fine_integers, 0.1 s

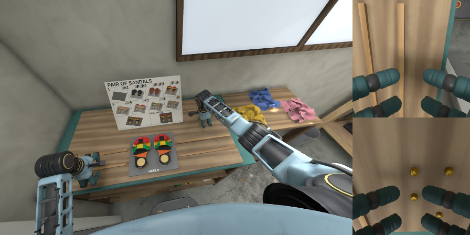R 549 -274 900, -1 -21 -98, 100 -3 0, 22, tips 19 -19 109, 19 19 109, -19 19 109, -19 -19 109. L 342 316 963, 17 0 -98, -98 0 -17, 22, tips 19 19 109, 19 -19 108, -19 -19 109, -19 19 109. Base. Head -10 53. Camera 126 -13 1564, 59 -11 -80, -18 -98 0
54924,-27353,90032,21425,20837,-2241,2158,1870,-1913,10918,1857,1865,10913,-1857,1892,10904,-1857,-1899,10896,34151,31576,96263,-21341,21284,-1911,2213,1860,1916,10877,1857,-1917,10847,-1857,-1858,10884,-1857,1892,10887,0,0,0,-1804,9259

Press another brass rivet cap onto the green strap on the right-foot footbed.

55166,-27482,88521,21424,20836,-2238,2180,1870,-1909,10923,1857,1851,10843,-1857,1936,10881,-1857,-1970,10858,34129,31576,96275,-21340,21284,-1914,2218,1859,1918,10871,1857,-1925,10840,-1857,-1805,10853,-1857,1897,10878,-2,0,4,-1792,9259
